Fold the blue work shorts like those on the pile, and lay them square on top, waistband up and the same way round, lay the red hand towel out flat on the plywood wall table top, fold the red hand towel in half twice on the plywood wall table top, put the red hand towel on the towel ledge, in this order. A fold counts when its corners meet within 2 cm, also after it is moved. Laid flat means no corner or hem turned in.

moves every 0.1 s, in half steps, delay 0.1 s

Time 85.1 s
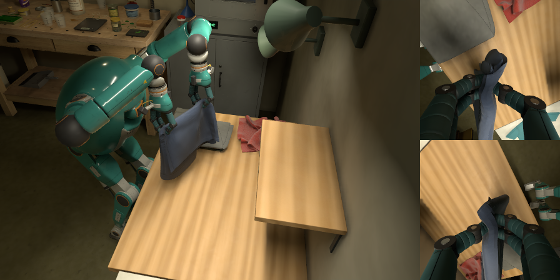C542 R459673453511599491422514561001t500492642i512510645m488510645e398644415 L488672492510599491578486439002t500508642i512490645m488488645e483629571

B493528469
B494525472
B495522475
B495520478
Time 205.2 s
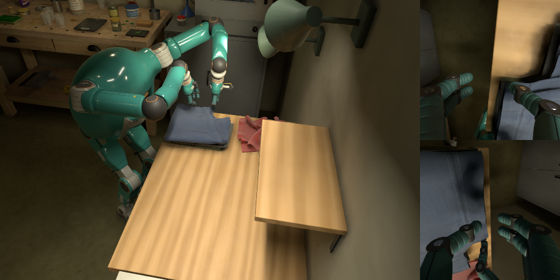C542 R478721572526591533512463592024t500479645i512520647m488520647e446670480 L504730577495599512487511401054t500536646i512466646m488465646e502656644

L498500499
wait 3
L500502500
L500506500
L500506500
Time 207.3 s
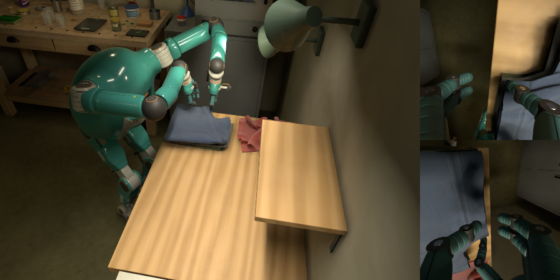C542 R478721572526591533512463592024t500479645i512520647m488520647e446670480 L501731577495599511487511401053t500536646i512466646m488465646e502656644

hold
hold
L498496499t500501499
L498492499
L500490500
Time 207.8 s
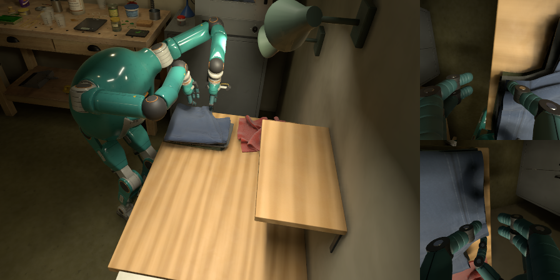C542 R478721572526591533512463592024t500479645i512520647m488520647e446670480 L501730577495599512487511401053t500536645i512466646m488465646e502656644

L500486500
L500482500t500500501
L500478500
L498476499
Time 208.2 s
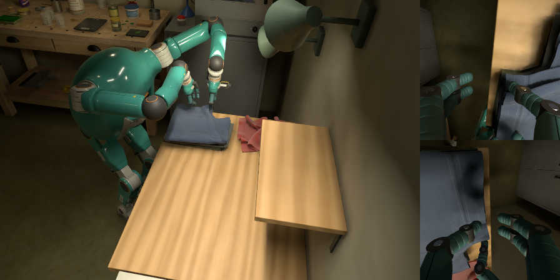C542 R478721572526591533512463592024t500479645i512520647m488520647e446670480 L500727577495599512487511401054t500537645i512466646m488465646e501655645

L496476498
L497486496
L499496497
L500500500
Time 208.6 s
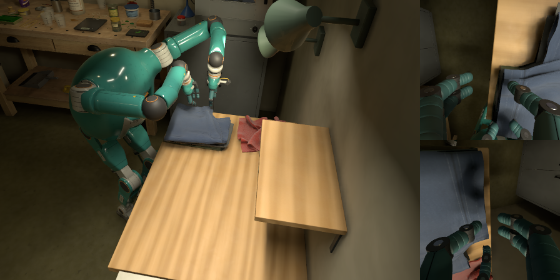C542 R478721572526591533512463592024t500479645i512520647m488520647e446670480 L500723577496599511487511401054t500536646i512466646m488465646e501655645

hold
hold
hold
R501496489498496499500t500493500i500507500m500507500 L501496494498498499500t500495500i500505500m500505500
R499494479496492498500 L502492487498494499500
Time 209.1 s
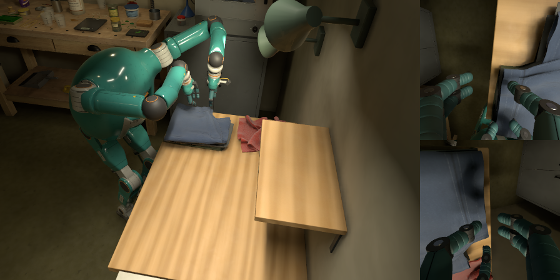C542 R478721571526591533511463592026t500478645i512521647m488521647e446670479 L500722576496599511488510401053t500536646i512466647m488466646e501655644

R497490470494490499500 L502488481499490497500t500495500i500505500
R498488462492486498500 L503484479498488495500t500495500i500505500m500505500
R500486453488482497500 L503482475496486494500t500496499i500503500m500503500
R499486446487480498500 L503484470496482494500t500489497i500508498m500508498
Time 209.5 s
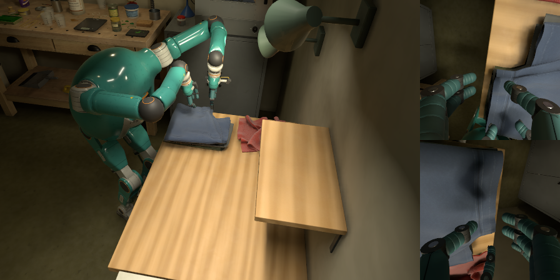C542 R478719564525592531502468595038t500472645i512527647m488527647e444669475 L500720572498600509495509401042t500530646i512472647m488471646e502654642

R499486442487480498500 L503488466496480494500t500497500i500502500m500502500
R498488439486478498500 L504492464496480494500t500501501i500500501e507484472
R499490437486476498500 L504496464495478496500i500497501m500498501
R501494436485476499500 L504498464495478497500
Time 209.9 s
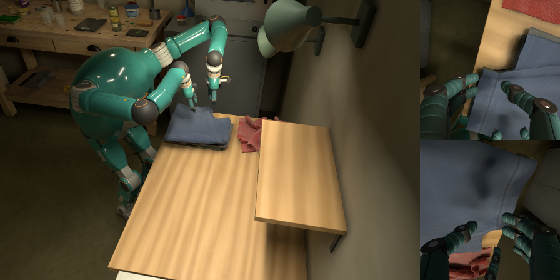C542 R478716551522594525485478596038t500472645i512527647m488527647e440666468 L501717565501600506511506401035t500526645i512474647m488474646e504651637

R503498437487476500500e477490469 L506500465495478497500
R504500440488476501500 L506500465496478498500
R505500438490476502500 L504500464496480498500
R503500437490474502500 L504502464495480497500
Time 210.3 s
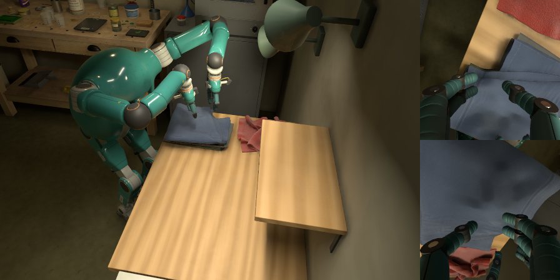C542 R478716537518596520468487594038t500472645i512527647m488527647e435665460 L502717557502600503528503404038t500528646i512473647m488473646e505650630

R506500436488474501500 L505502462495478497500
R508500437488476501500 L504500464496478498500
R508502437490476502500 L504500464496478498500
R508502437490474502500 L504502464495478497500
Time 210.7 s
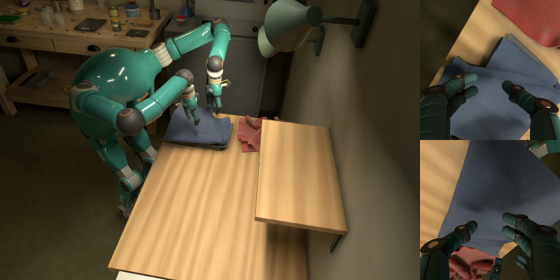C542 R480716523514598515450493586038t500472645i512527647m488527647e430666454 L503717549504600501543499410038t500528646i512473647m488473646e507649624

R509502438488474501500 L504502464495478497500
R509504440488474501500 L504500464495478497500
R509504438490476502500 L505502462496478498500
R512504437490476502500e481494484 L505502462496478498500
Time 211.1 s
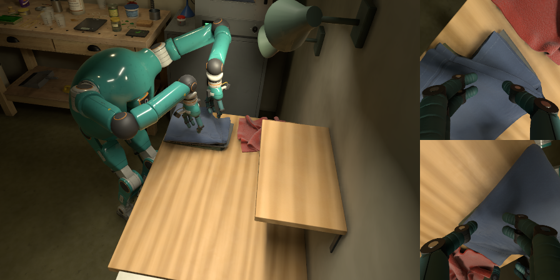C542 R482717507510599510432499574038t500472645i512527647m488527647e425668449 L504718539506600497559494420038t500528646i512473647m488473646e509648615

R512504437488474501500e484492488 L504502464495478497500
R514504438488474501500 L502502463495480497500
R514508438488474501500 L502504463496478500500
R514508438489474499500 L504504464496478500500
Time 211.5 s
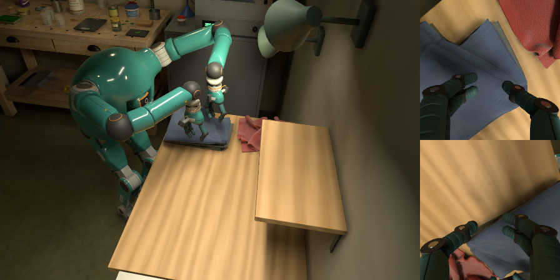C542 R485718495508600504421504561038t500472645i512527647m488527647e422667447 L505718532508600495570491429038t500528646i512473647m488473646e509647610

R515510441491476500500 L504504464495480497500
R515508445490478502500 L503502466495482496500
R513508453491482500500 L502502472496484498500e495492473
R510506460493484501500 L502502477496486498500
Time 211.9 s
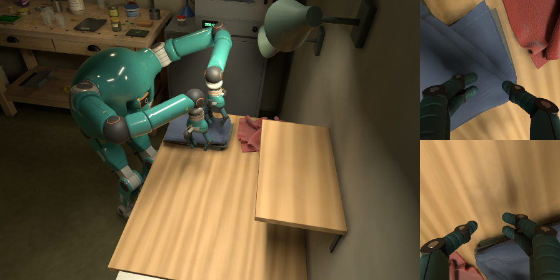C542 R488720482507600498411507545038t500472645i512527647m488527647e420668445 L505719524510599493580488441038t500528646i512473647m488473646e509648603

R508506469495486502500 L500502480498488499500
R507504477496490500500 L501502485498492499500
R504504486 L502502492498496499500
hold
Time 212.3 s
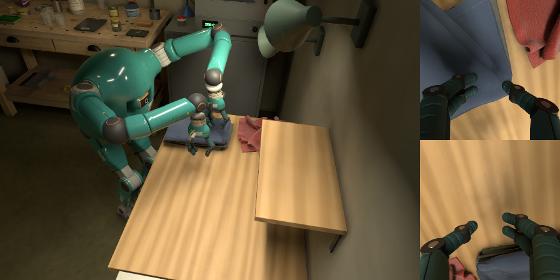C542 R490721476507600495407508537038t500472645i512527647m488527647e420669444 L506719520512599493584486448038t500528646i512473647m488473646e508647598

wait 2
B501499504
B506497515
B512494530
B517491545
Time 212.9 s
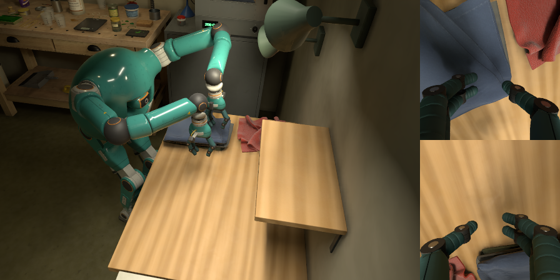C542 R492721477507600495407509535038t500472645i512527647m488527647e423669444 L507719522512599492585486450038t500528646i512473647m488473646e508647600

B521489557
B525488565
B526488568
B526488567
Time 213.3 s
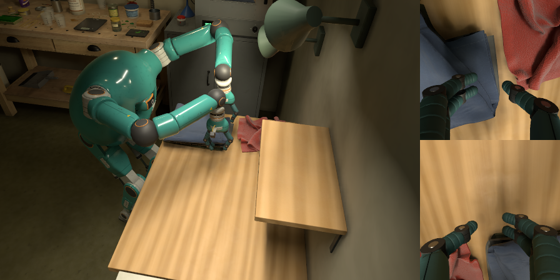C542 R514721489508600497402508517038t500472645i512527647m488527647e456669444 L520719536513599495593486467038t500528646i512473647m488473646e506647615

B524489562
B520490554
B516492543
B510495528
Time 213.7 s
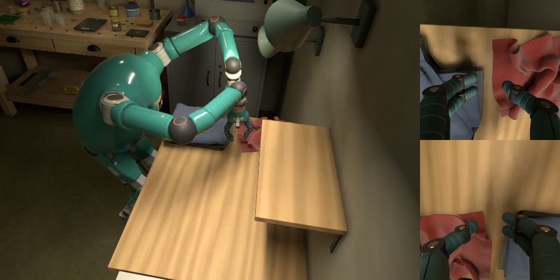C542 R533721505508600498400508499038t500472645i512527647m488527647e482669450 L530719552514599497598486484038t500528646i512473647m488473646e502647626

B504498512
hold
hold
hold
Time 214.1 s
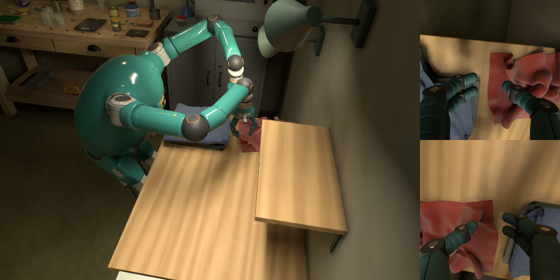C542 R535721509508600499400508495038t500472645i512527647m488527647e485669451 L531719556514599498598486488038t500528646i512473647m488473646e501647628

hold
R503506499t500503500i500496500m500496500 L507506503t500496500i500504500m500503500
R503512499t500512500i500488500m500488500 L513510506501502503500t500488500i500512500m500511500
R503520499502500501500t500509500i500492500m500492500 L517516510500502504500t500495499i500503500m500503500
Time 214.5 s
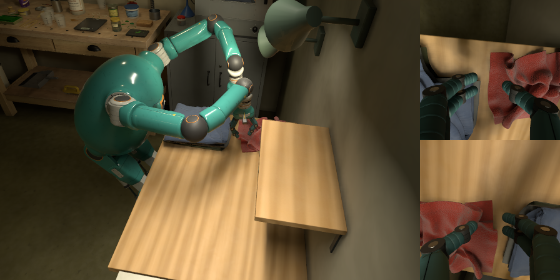C542 R536721508508600499400508495037t500472645i512526647m488526647e485669451 L532720556514599498598486488037t500527646i512473647m488474646e502647628

R503526499t500508498i500494498m500494498 L521522512500502504500t500486495i500511497m500511497
R503526499501500503500t500503500i500497500m500497500 L520526509502502505500t500496500i500505500m500505500
R503526499t500507498i500494498m500494498 L518526509502502505500m500504500
R503526499502498501500t500515494i500488496m500488496 L513526506500502504500t500503502i500499501m500499501
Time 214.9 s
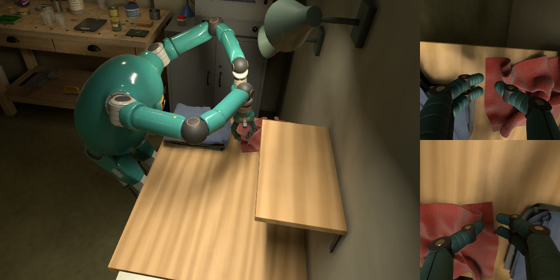C542 R536726508507600499400507496018t500482645i512517646m488517646e485672451 L536724558510599498598490486014t500514643i512484645m488484645e503650628

R500526500t500501500i500499500m500499500 L508526506500502504500t500490497i500508498m500507498
R500524500t500506498i500495499m500495499 L505526503t500500501i500501500m500501501
R500526500t500492504i500505503m500505503 L502528501501500503500t500501501
R500526500 L500530500
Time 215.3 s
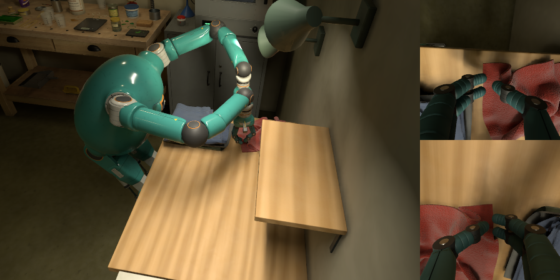C542 R536733508507600500400507495003t500490642i512511645m488511645e485676450 L538731559506600499599493484008t500512645i512487646m488486646e505655627

R500526500 L500528500m500499500
R500522500 L500524500
R500516500 L500518500t500501500
R500508500 L500510500
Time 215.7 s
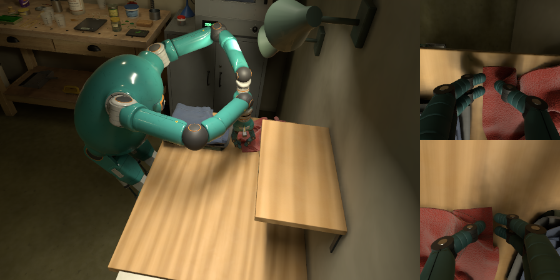C542 R536738508507600500400507495013t500484645i512515647m488514647e485678450 L538736559506600499599494485013t500515646i512486646m488485647e506657626

hold
hold
hold
R507500499 L503500499
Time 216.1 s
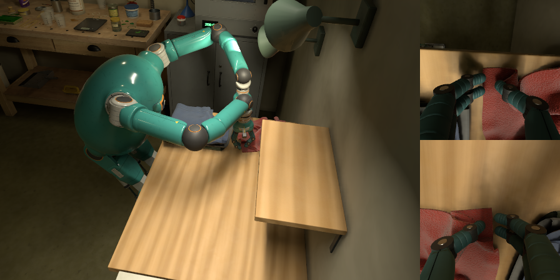C542 R536739508507600500400507495013t500484645i512515647m488515647e485679450 L538737559506600499599494485014t500516646i512486646m488485646e506658626

R513502500 L505502498
R515502501 L507502499
R515502501 L509502500
R515502501 L507502499
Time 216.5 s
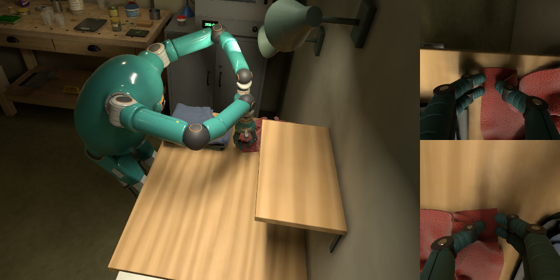C542 R539739508507600500400507495013t500484645i512515647m488515647e486680452 L540738559506600499599494485014t500516646i512486646m488485646e506658626

R514502502 L507502499
hold
hold
hold
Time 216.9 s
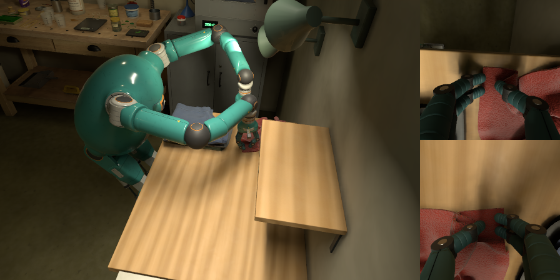C542 R541739508507600500400507495013t500484645i512515647m488515647e487680453 L541738559506600499599494485014t500516646i512486646m488485646e507658625

R501504498 L505506498
R503508499 L512510497
R502510501 L510510498
R500510500 L503510499
hold
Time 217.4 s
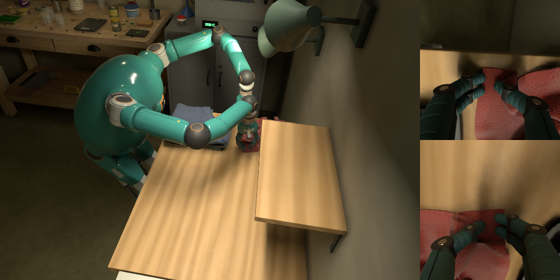C542 R542740508507600500400507495013t500484645i512515647m488515647e487680453 L542739558506600499599494485012t500514645i512485646m488485646e507659624

Lt500503500
Rm500501500 Lt500503501
Li500499500
Ri500501500 L502508501501500498500m500500501
L499506502499500488500t500503502
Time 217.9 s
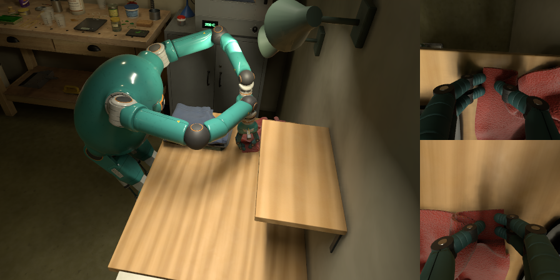C542 R541741508507600500400507495013t500484645i512514646m488514646e487681453 L542739558507600499599493485013t500515645i512486646m488485646e507659624

R500506500501500498500i500502500m500502501 L497504501496500480500t500504502i500499501e490482515
R500504500500500496500i500502501 L497504501496500476500
L497504501498500477500i500498501m500499501
R500506500 L497504501498500486500
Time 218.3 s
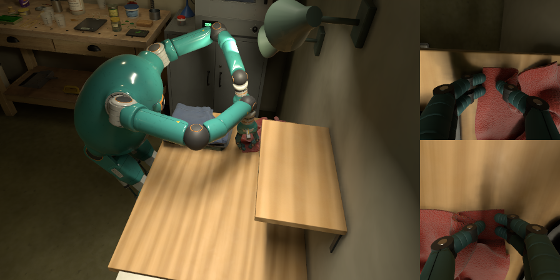C542 R541740508509600500401509495013t500484645i512515646m488515646e486681452 L542739559523597497596477485015t500518646i512486646m488486646e505656627

R500506500500500500500 Lt500499500i500498501m500498501
Rm500502501 Lt500498499
Lm500497501
hold
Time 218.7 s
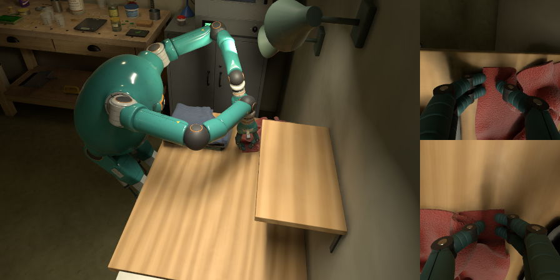C542 R541740508510600500401510495014t500484645i512515646m488515646e486681452 L542739559525597496596474485014t500517646i512486646m488486647e505656628

hold
R502506501t500496500i500504501m500505501 L504506500502500505500t500502500i500495502m500494501
R503506499501500503500t500494500i500507501m500507501 L506506501502500510500t500504500i500493502m500492501
R504506500500500504500t500493500i500508501m500509501 L506506501501500512500t500505500i500491501m500490500
R504506502t500494501i500508501m500509501e505494509 L506508501501500512500t500503500i500492501
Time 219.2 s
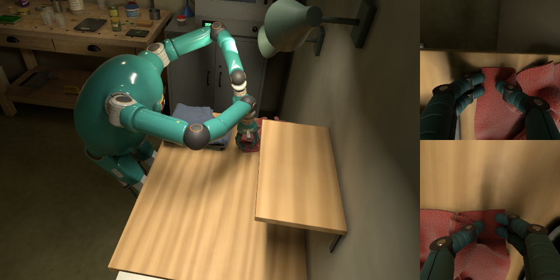C542 R542740508509600501401509495020t500480645i512517646m488517646e487681453 L542739558521598497597479485019t500519646i512483647m488483647e506656627

R502506501498500504500t500493501i500510501m500511501 L504508500502500510500t500505500i500488501m500489501
R503506499t500492500i500511500m500511501 L504506500503500508500i500488501m500489501
R503506499t500492500i500512500m500512501 L504506500501502507500t500506500i500486501m500488501
R503506499501500503500t500493499i500512500m500512500 L504508502501500507500i500487501m500489501
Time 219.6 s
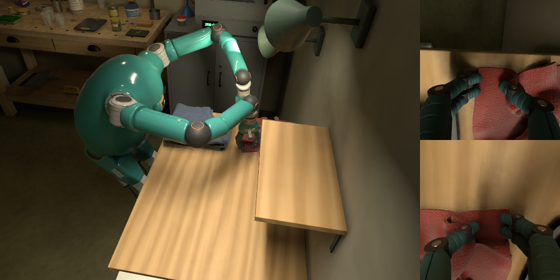C542 R543740509507600500400507495032t500474646i512523646m488523646e487680454 L543739558515599498598485485029t500523645i512478646m488476646e506657625

R502506501t500493499i500511500m500512500 L504508502502500505500t500505500i500486500m500489500
R503506499499500502500t500492499i500511500m500512500 L502508501502500505500t500506500i500487500m500489500
R503506499499500502500m500510501 L502508501t500507500i500487500m500490500
R503506499t500502500i500500501m500500501 L504508502501500503500t500507500
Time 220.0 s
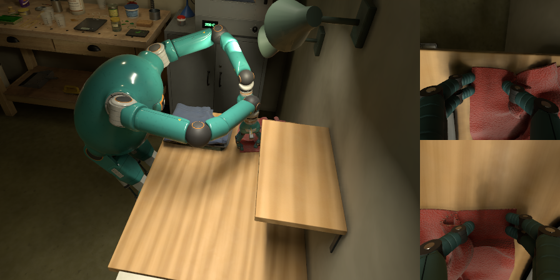C542 R544740509506600500400506495050t500466645i512533646m488533646e488680455 L544739558510599498598490484043t500528645i512468646m488467646e507658624

Rt500513499i500490500m500491500 L502508501501500503500t500506500i500493501m500495501
Rt500523495i500481497m500482497 Lt500497500i500500501m500500501
Rt500528491i500476494m500477494 Lt500489498i500510499m500507500
Rt500518494i500483496m500483496 Lt500480495i500519497m500514498
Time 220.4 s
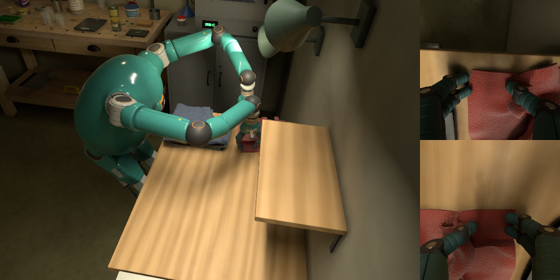C542 R544741508505600500400505495035t500476643i512527646m488527646e488680456 L545739558508600498598491484053t500532645i512460647m488464646e507659623

Rt500505500i500493500m500493500 Lt500477492i500521496m500518497
Rt500496504i500500502m500499502 Lt500486496i500513498m500513498
Rt500494505i500502503m500502503 Lt500496500i500506500m500506500
Rt500495504i500502502 Lt500502503m500502501
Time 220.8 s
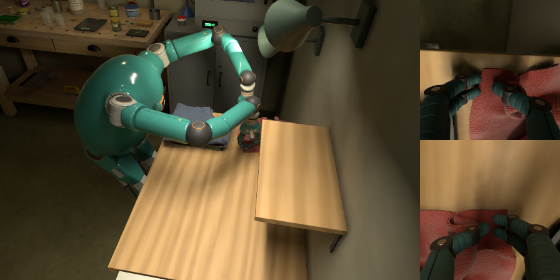C542 R544741508505600500400505495005t500490640i512512643m488512643e488680456 L545739558508600499598492484012t500509639i512481643m488480643e507659623

Ri500502502 Lt500503504i500499502m500500502
Lt500503503m500499502
Rt500499501m500502501
R500500500t500499501i500502501 L500500500t500501501
R500496500 L500496500t500501501
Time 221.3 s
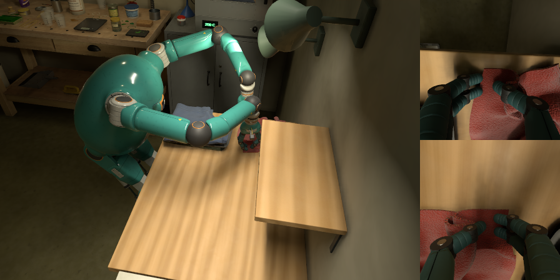C542 R544741508505600500400505495011t500485644i512513645m488513645e488680456 L545739558508600499598491484015t500513643i512481645m488481645e507659624

R500492500t500498501i500503502m500503502 L500494500t500503501i500499500m500498501
Rt500491501i500509502m500509502 L500494500t500509502i500494501m500493501
R500496500t500484501i500516501m500516501 L500496500t500518502i500488501m500488501
Rt500482500i500517500m500517500 Lt500519501i500486501m500487501
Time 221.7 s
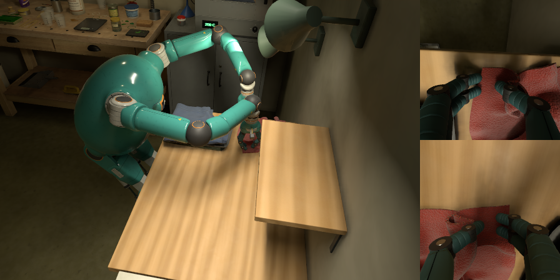C542 R544740508505600500400505495027t500477645i512522647m488521647e488679456 L545738558509600499598491484029t500521645i512476646m488475646e507659624

Rt500488500
hold
Li500498500
hold
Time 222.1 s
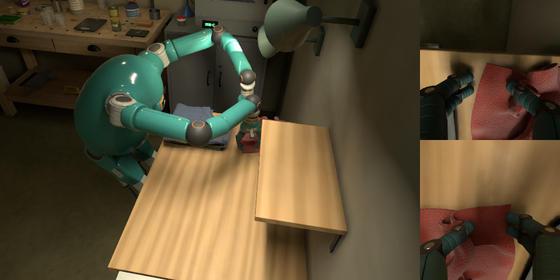C542 R544739508505600500400505495051t500466645i512534647m488533646e488679456 L545738558509600499598491484051t500535646i512466647m488467647e507658624

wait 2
R502500501499500502500 L502500501499506502500t500495500i500505500m500505500
R502500501500500504500 L504502500501510503500
R502502501500500504500 L506502501501512503500t500495500i500505500m500505500
R503502499500500504500 L505502498501516503500t500494499i500505499m500505499
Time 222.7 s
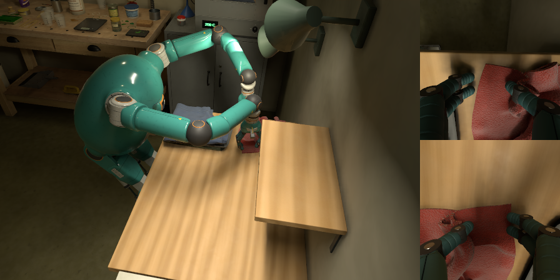C542 R544739509504600500400504495051t500465645i512534647m488534646e488679457 L545738558507600498598492481045t500532646i512469647m488469647e507659624

R503502499499500506500 L504502500501516503500t500499500i500501500m500501500
R502502501499500506500 L505504498501516503500
R502502501500500504500 L505504498501514503500
R503500499t500499500 L504502500501512503500
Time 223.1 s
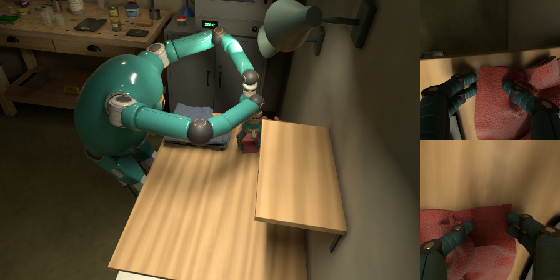C542 R545740509499600500400499495051t500465645i512534647m488534646e489680459 L546739558505600498595495468040t500529645i512472647m488472647e508661622

R503500499499500502500 L502500501501506503500
L500502500
hold
hold
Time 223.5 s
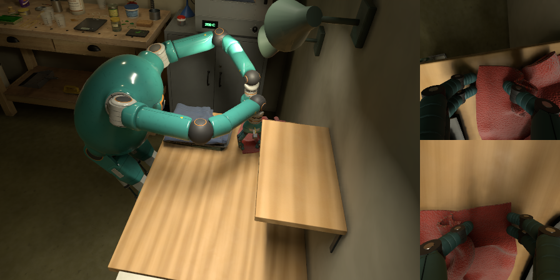C542 R545740508498600500400498495052t500465645i512534647m488534646e490680460 L546739558503600499593497464040t500529645i512472647m488472647e508661622

R500504500 L500504500
R500508500 L500508500
R500510500 L500510500
R500510500 L500512500
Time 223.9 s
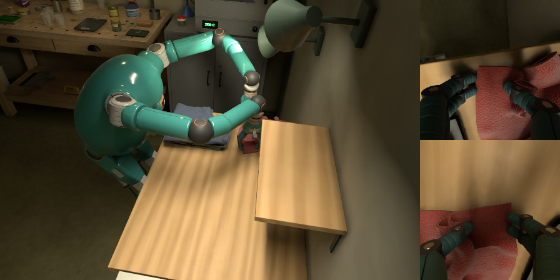C542 R545741508498600500400498495051t500465645i512534647m488534646e490680460 L547740558503600499593496464040t500529645i512472646m488472647e508662622

R500510500 L500514500
R500512500 L500516500i500500501
hold
hold
R500514500
R500516500t500499501m500501501
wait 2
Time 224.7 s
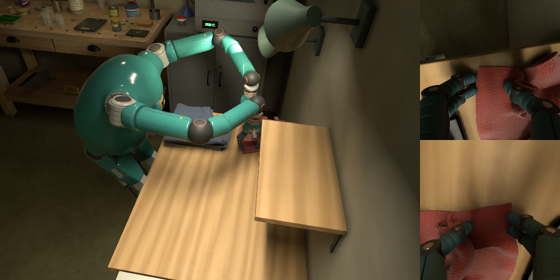C542 R545741508499600500400499495051t500465645i512534646m488534647e490681460 L546740558503600499593497464040t500529645i512472646m488473646e509662622

Rt500502500i500498500m500498500 Lt500498500i500501500m500501500
Rt500508498i500494499m500494499 Lt500493498i500504499m500504499
Rt500513497i500490498m500490498 L502514501t500490498i500507499m500507499
Ri500491499 L502514501t500490498i500507499m500507499
Rt500513498i500490499m500490499 Lt500488497i500510498m500509498
Rt500507500 Lt500492498i500508499m500507499
